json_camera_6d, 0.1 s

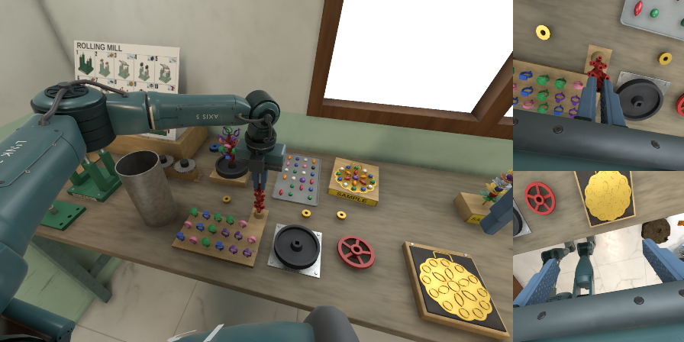R 382 84 299, 0 75 66, 96 18 -21, 110. L 9 34 587, 0 75 66, 97 17 -19, 8. Base. Head 16 41. Camera 546, 0 -75 -66
{"right": {"position": [0.382, 0.084, 0.299], "rotation": [0.274, -0.636, 0.722, 0.962, 0.181, -0.206], "gripper": 0.110}, "left": {"position": [0.009, 0.034, 0.587], "rotation": [0.250, -0.640, 0.726, 0.968, 0.167, -0.186], "gripper": 0.008}, "base": [0.000, 0.000, 0.000], "head": [0.276, 0.721]}

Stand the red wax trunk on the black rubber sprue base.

{"right": {"position": [0.382, 0.084, 0.299], "rotation": [0.274, -0.636, 0.722, 0.962, 0.181, -0.206], "gripper": 0.110}, "left": {"position": [0.009, 0.021, 0.576], "rotation": [0.252, -0.640, 0.726, 0.968, 0.168, -0.187], "gripper": 0.007}, "base": [0.000, 0.000, 0.000], "head": [0.275, 0.721]}
